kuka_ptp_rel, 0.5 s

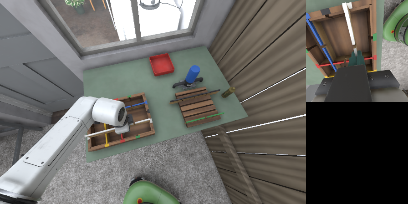R joints -112 77 114 93 -74 -68 61, 530 383 89, 0 0 -100, -75 -67 0, 5. Torso joints 567. Base. Head 27 67. Camera 494 221 644, 34 17 -92, 45 -89 0

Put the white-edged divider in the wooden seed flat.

PTP_REL {A1 0.23, A2 -1.15, A3 0.58, A4 -1.37, A5 0.78, A6 0.77, A7 0.55}
GRIP(0.3)
